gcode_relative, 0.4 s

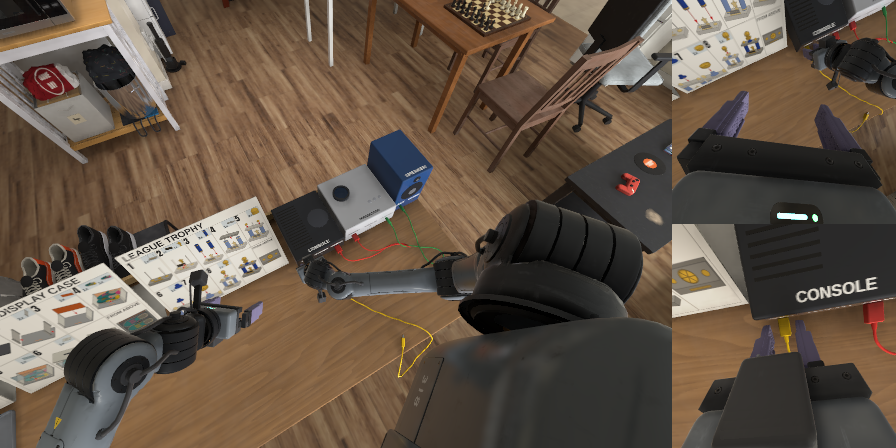R 421 -261 57, 41 -25 -88, -52 -85 0, 33. L 443 -33 337, 11 -42 -90, -92 -39 7, 94. Base. Camera 191 -54 980, 22 -39 -90, -87 -50 0

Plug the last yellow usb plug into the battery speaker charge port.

T1 G91 G1 X-63.4 Y16.2 Z31.5 A0.5 B0.3 C-5.0 S32.8
